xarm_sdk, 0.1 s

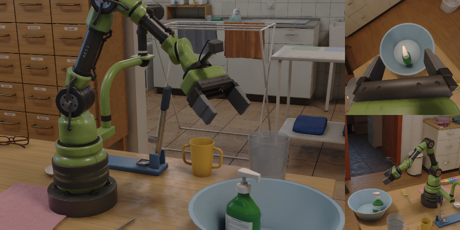R 389 -20 290, 71 -35 -61, -44 -90 0, 94. Camera 662 -961 564, -37 88 -28, 92 38 -2
arm.set_servo_cartesian([388.6, -19.8, 289.6, 179.7, -52.2, -25.6])
arm.set_gripper_position(850)

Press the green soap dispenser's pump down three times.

finish()
